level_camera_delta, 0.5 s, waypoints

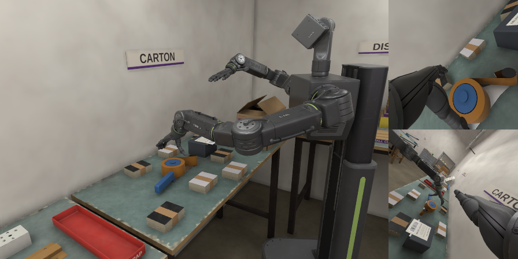R 143 197 1351, -25 94 -24, -67 -35 -65, 25, tips 47 87 63, 22 121 81, 3 129 86, -15 122 82, -33 103 71. L -108 429 1023, 0 100 0, 74 0 -67, 81, tips 13 31 89, 18 -110 90, 3 -110 91, -10 -111 88, -26 -106 69. Base. Camera 531, -1 30 95, 100 4 0

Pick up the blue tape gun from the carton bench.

R500501500500500500499t501500500i500501499m500500500r500500500l500500500 L495541499t501501500i500500500m500500500r500500500l500500500 B500500500
